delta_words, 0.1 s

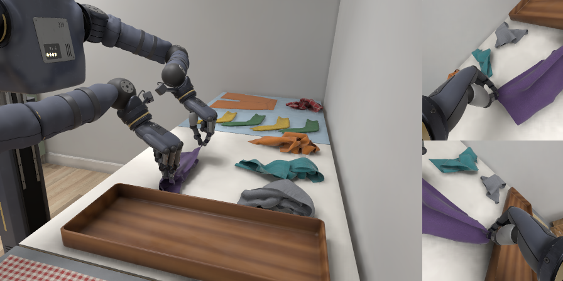R -93 342 691, 3 100 -1, 96 -3 -28, 0, tips 15 40 125, 17 53 126, 7 45 63, -10 43 56, -22 42 51. L -14 332 900, 3 100 -2, -91 4 41, 0, tips 16 -40 123, 17 -54 124, 7 -45 63, -10 -43 56, -22 -42 51. Base. Camera 401, 1 34 94, 100 -4 0

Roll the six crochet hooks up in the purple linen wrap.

R right 0 open 1t502521492i504480491m500500500r500500500l501499501 L right 0t501487495i502512495m500500501r500500500l500500500 B500500500
